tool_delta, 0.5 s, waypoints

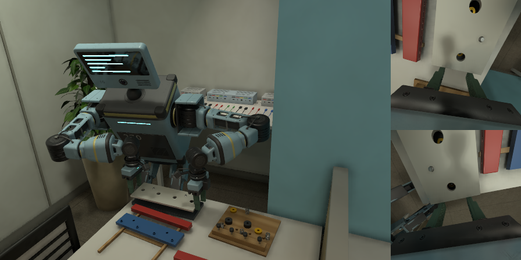R -306 740 1141, -3 100 2, -40 0 -92, 50. L -14 743 1012, 4 100 -1, 40 0 92, 50. Base. Camera 1547, -2 38 92, 100 5 0

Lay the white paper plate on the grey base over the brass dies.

R509498499500504499499 L510500500500503500500 B500500500
